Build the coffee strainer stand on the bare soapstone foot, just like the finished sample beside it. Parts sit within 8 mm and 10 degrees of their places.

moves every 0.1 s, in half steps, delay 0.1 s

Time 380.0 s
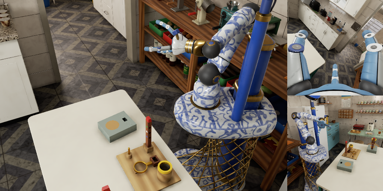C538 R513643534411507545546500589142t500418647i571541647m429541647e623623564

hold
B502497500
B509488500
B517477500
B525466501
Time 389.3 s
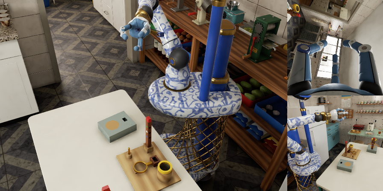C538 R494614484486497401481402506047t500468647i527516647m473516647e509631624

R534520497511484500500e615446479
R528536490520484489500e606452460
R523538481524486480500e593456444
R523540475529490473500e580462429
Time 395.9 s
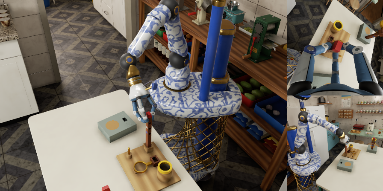C538 R503694466531570436410500456017t500481647i513509646m487509646e529616564

R448470573500492500500
R435484588500492500500
R435492592501490498500i495496497m505497498
R435498592501490498500
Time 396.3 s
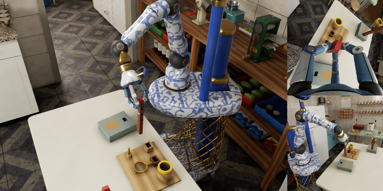C538 R495686477533570437412499452018t500481647i513508646m487508645e529614569

R433504591500490500500
R438508585500490500500
R447512575502492501500
R462518554502494501500
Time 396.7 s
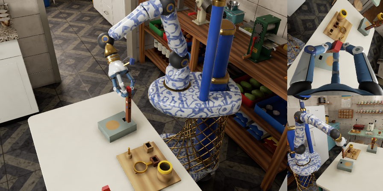C538 R480686498538570439416499446016t500481647i512509645m489509645e524615572

R479520530
R493514512
R498506506i497496498m502495498
R499502502
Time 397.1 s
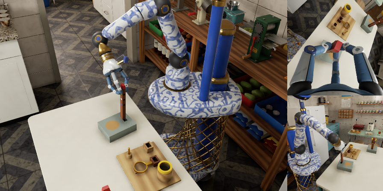C538 R475689506540570440417499444016t500481647i512509645m489509645e520616572

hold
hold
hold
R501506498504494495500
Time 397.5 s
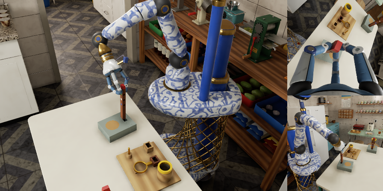C538 R475690506540570441417499444015t500481647i511509645m489509645e520617572

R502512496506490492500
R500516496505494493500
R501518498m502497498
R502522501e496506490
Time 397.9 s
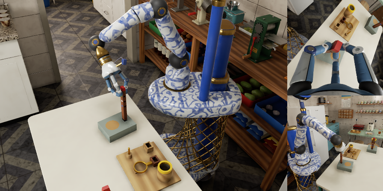C538 R475692505545570445420504440015t500481647i511509645m489509645e516618570

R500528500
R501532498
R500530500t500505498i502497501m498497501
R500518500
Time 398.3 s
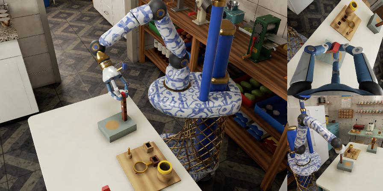C538 R475698505545570445420504440014t500481647i510509644m490509644e515620568

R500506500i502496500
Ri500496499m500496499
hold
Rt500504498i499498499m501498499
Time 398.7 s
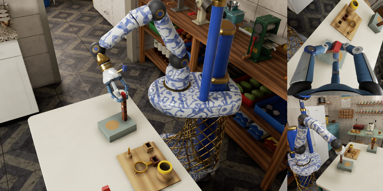C538 R475700505545570445420504440016t500481647i512509645m488509645e514620568

Rt500501500i500499500m500499500
Rt500499500i501500500m500501500
Rt500499500i502501500m499501500
Rt500499499i502501500m498501500
Rt500498499i503501500m497501500
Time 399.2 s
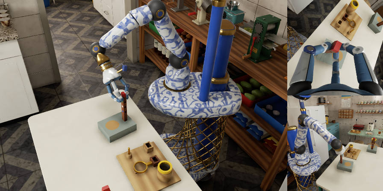C538 R475700505545570445420504440018t500479647i512510645m488510645e514620568

Rt500495500i506503501m493503501
Rt500494500i508503501m492503501
Rt500496500i507502501m493502501
Rm495501501
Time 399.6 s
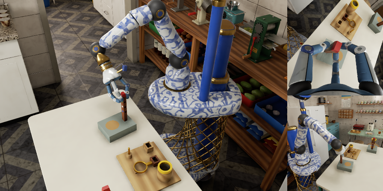C538 R475700505545570445420504440029t500475647i518512646m482512646e514620568

Ri503500500m497500500
hold
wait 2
R491486511t500498500i502502500m497502500
R485470520t500503500i498499500m502499500
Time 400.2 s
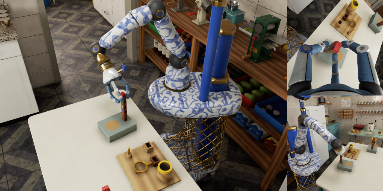C538 R475700505545570445420504440037t500473647i523513646m477513646e514620568

R491454507507502505500t500505500i496498500m504498500
R506446481515502511500m504498500
R531444448524504516500t500502500i499499500m501499500
R546448422526506520500t500504498i496497498m504497498
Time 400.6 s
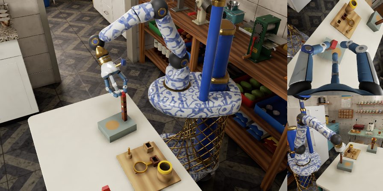C538 R473693507543573447419504441032t500476647i521512646m479512646e518618569

R549460408528508521500t500502500i498499500m501499500
R545478404530508521500t500502499i497499499m502499499
R535504402530508521500t500504499i495497498m505497498
R524528402528508521500t500499501i500500501m500500501
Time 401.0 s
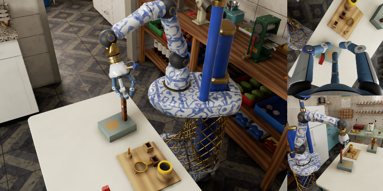C538 R483684488528589465416505446025t500480646i518510646m481510646e526617564

R511552407526508520500t500501500i499499500m501500500
R500570413525506519500t500498501i503502502m498501502
R495578418523506518500m499501501
R495580420521506517500
